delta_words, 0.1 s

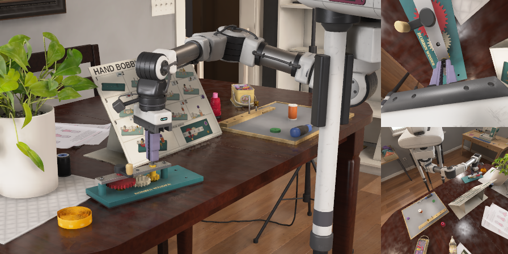R -100 497 1498, -2 100 1, -54 -2 84, 9. Base. Camera 583, 0 27 96, 100 1 0

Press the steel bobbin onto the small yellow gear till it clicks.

R down 8 tipaway 0 open 1 B500500500
